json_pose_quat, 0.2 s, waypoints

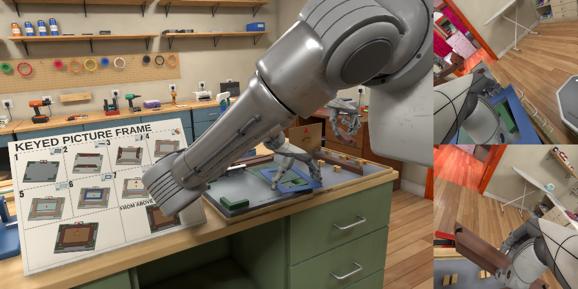R 551 -356 978, 0 0 -100, -61 -79 0, 24, tips 15 30 134, 26 70 135, 7 70 135, -11 46 60. L 423 0 899, -1 0 -100, 23 97 0, 104, tips 8 21 127, 25 -121 130, 7 -118 133, -12 -120 127. Base. Camera -189 577 1266, 86 -44 -26, -47 -88 -7
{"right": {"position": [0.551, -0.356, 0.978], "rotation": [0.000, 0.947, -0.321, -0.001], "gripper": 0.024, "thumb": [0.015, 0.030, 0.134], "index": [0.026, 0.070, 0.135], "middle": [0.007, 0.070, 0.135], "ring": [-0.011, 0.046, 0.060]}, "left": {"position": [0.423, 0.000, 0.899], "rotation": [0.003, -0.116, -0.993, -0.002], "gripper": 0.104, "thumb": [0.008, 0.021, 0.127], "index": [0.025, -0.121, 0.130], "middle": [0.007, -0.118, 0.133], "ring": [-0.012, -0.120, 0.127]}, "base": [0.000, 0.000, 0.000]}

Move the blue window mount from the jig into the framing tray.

{"right": {"gripper": 0.009, "thumb": [0.019, 0.060, 0.123], "index": [0.024, 0.054, 0.130], "middle": [0.006, 0.054, 0.128]}, "left": {"gripper": 0.103, "thumb": [0.006, 0.003, 0.133], "index": [0.025, -0.111, 0.133], "middle": [0.007, -0.110, 0.134], "ring": [-0.012, -0.116, 0.128]}}
